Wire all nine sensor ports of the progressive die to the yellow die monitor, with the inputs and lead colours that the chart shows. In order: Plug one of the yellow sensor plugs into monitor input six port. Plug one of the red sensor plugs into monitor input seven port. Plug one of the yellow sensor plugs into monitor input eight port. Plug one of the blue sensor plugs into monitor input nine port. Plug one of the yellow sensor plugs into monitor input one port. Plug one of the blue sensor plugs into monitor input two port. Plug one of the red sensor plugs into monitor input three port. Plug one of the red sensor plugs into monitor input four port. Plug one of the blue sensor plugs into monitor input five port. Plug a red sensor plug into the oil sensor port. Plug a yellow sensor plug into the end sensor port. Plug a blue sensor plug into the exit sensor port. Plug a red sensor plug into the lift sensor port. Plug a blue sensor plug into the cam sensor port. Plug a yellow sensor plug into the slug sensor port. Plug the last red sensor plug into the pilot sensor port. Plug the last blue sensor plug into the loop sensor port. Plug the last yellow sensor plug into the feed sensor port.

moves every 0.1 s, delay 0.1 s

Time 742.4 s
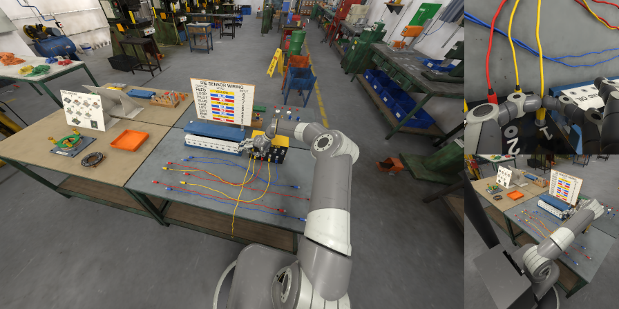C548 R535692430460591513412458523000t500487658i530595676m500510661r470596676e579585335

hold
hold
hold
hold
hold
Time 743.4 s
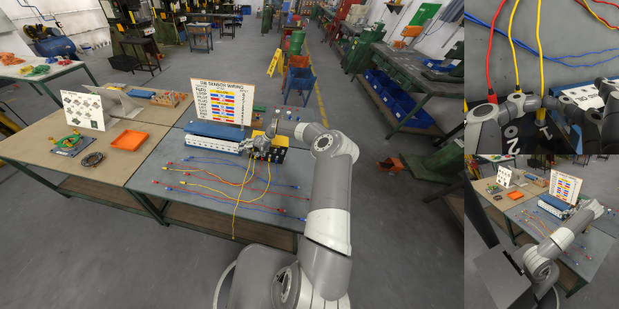C548 R535692430460591513412458523000t500487658i530595676m500510661r470596676e579585335

hold
hold
hold
hold
hold
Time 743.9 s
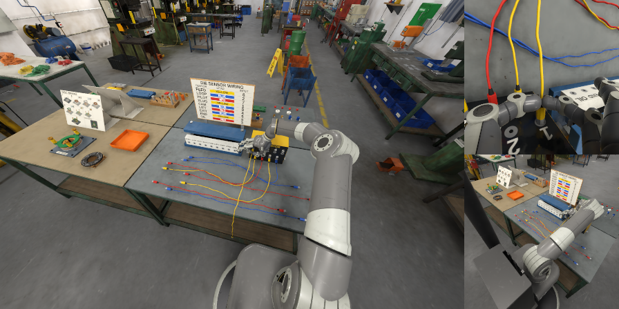C548 R535692430460591513412458523000t500487658i530595676m500510661r470596676e579585335

hold
hold
hold
hold
hold
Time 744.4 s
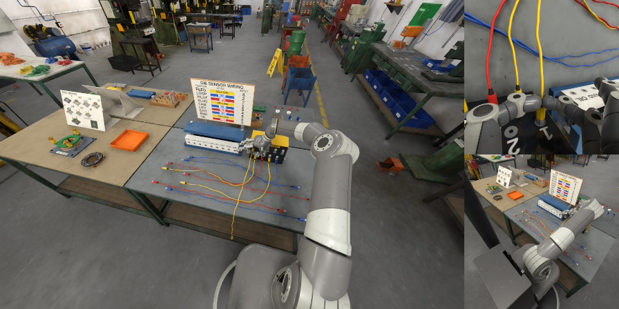C548 R535692430460591513412458523000t500487658i530595676m500510661r470596676e579585335

hold
hold
hold
hold
hold
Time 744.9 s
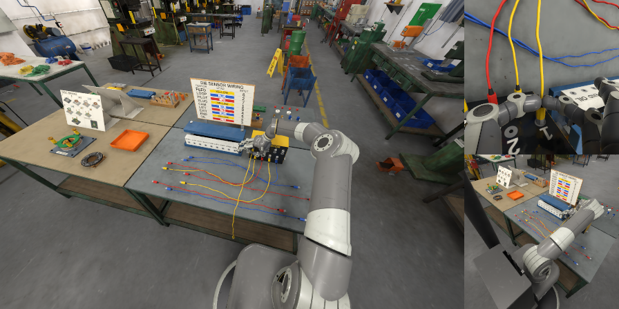C548 R535692430460591513412458523000t500487658i530595676m500510661r470596676e579585335

hold
hold
hold
hold
hold
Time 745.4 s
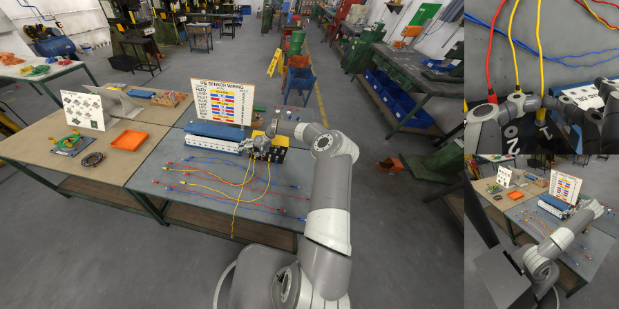C548 R535692430460591513412458523000t500487658i530595676m500510661r470596676e579585335

hold
hold
hold
hold
hold
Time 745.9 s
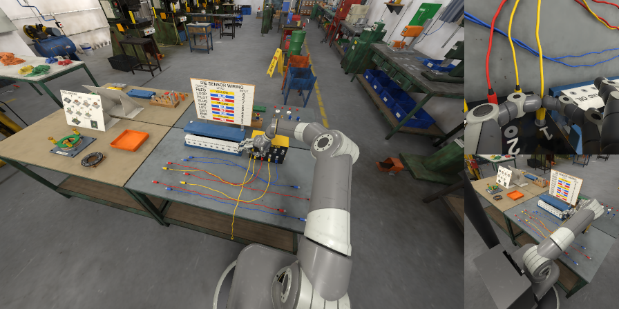C548 R535692430460591513412458523000t500487658i530595676m500510661r470596676e579585335

hold
hold
hold
hold
hold
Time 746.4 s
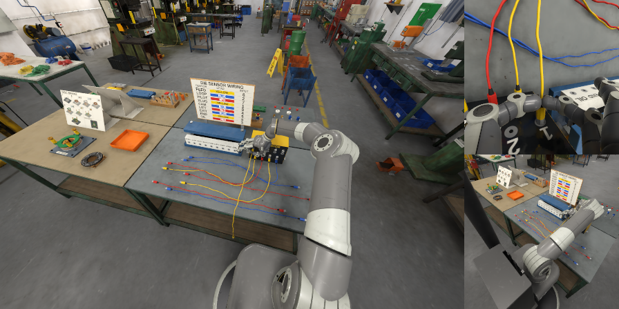C548 R535692430460591513412458523000t500487658i530595676m500510661r470596676e579585335

hold
hold
hold
hold
hold
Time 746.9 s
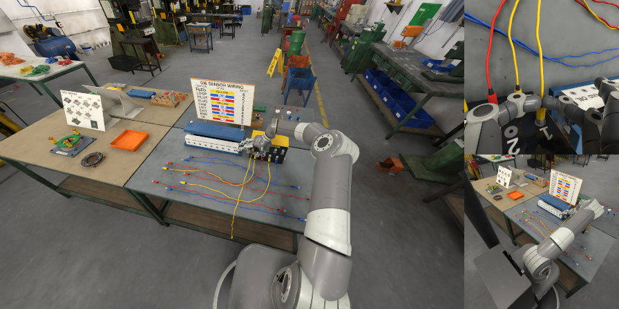C548 R535692430460591513412458523000t500487658i530595676m500510661r470596676e579585335

hold
hold
hold
hold
hold
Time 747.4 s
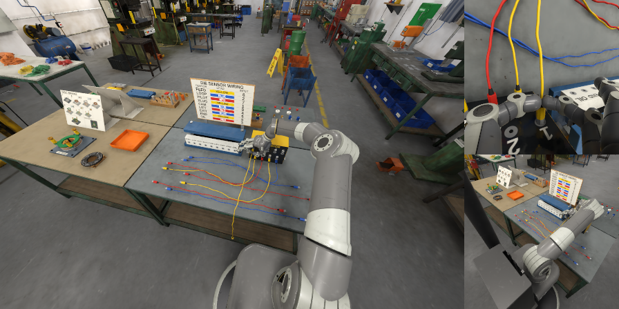C548 R535692430460591513412458523000t500487658i530595676m500510661r470596676e579585335

hold
hold
hold
hold
Rt500508495i500502499m500487492r500502499
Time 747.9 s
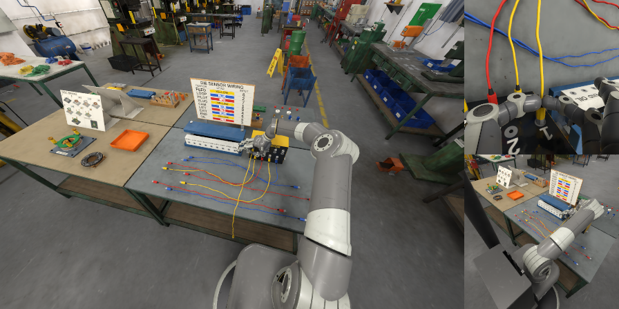C548 R535692430460591513412458523000t500487658i530595676m500510661r470596676e579585335

Rt500501497i500513493m500496495r500513493
Rt500494500i500519490m500506499r500521488
Rt500491501i500523486m500510500r500518489
Rt500491501i500517487m500510501r500515489
Rt500495500i500510491m500506501r500511491
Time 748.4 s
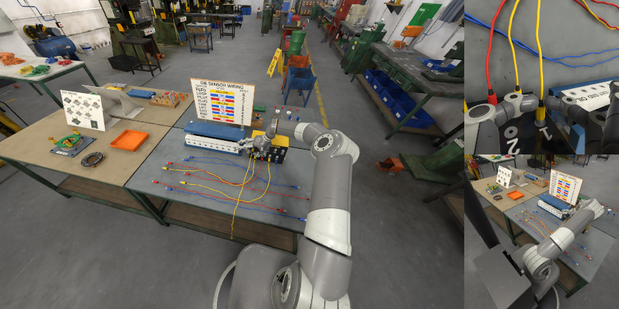C548 R535692430460591513412458523014t500480658i530619662m500518660r470617663e579585335

Rm500502500r500507494
hold
R500498499
R499496497i500501500
R498492494499500499500
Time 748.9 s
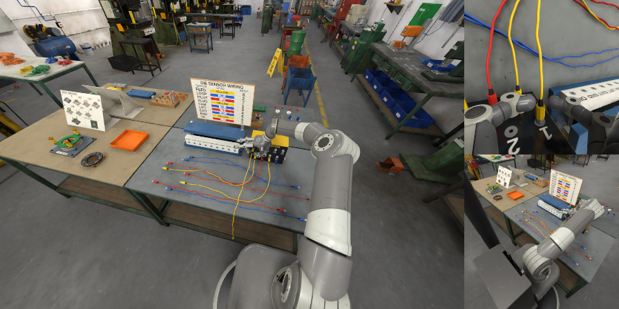C548 R535691430460591513412458523018t500478658i530625656m500520660r470624657e579584334

R498486489498500497500
R499482485498501494500
R503482481497504493500
R511488478496507492500
R519495478496510493500
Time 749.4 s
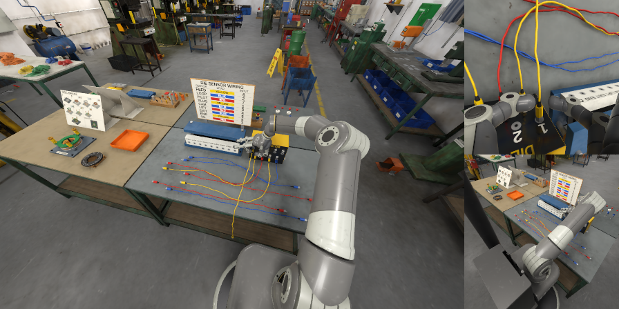C548 R537684421471595511410469531018t500478658i530625657m500520660r470624657e576570329

R526502479496514494500
R532507479497516495500
R534510480497517496500
R534511480497517496500
R534511480497517496500
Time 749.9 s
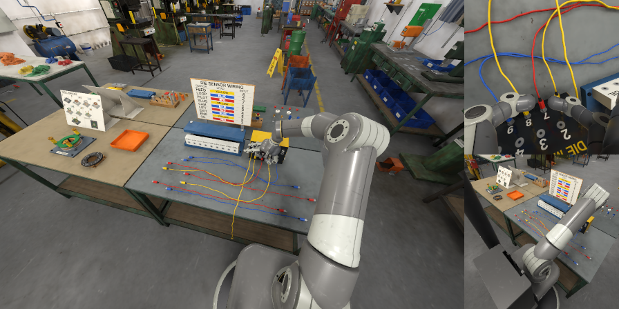C548 R554688410483598513421479558018t500478658i530625657m500520660r470624657e575561322

R534511480497518496500
R535511480497518497500
R535510480497517497500
R535510480496517497500
R534511480496517497500
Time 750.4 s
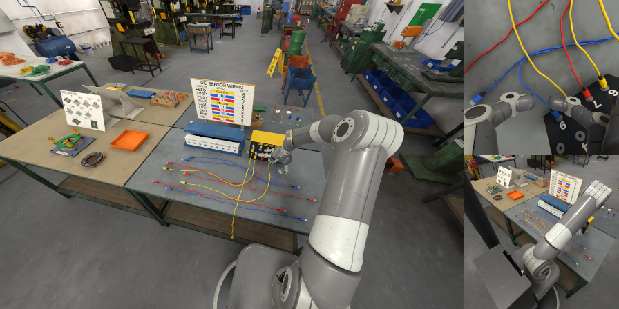C547 R573693399492599511445487582018t500478658i530625657m500520660r470624657e576557319

R534512480496517497500
R534511480496517498500
R534510480495517498500
R535510481495517498500
R532510483496516498500
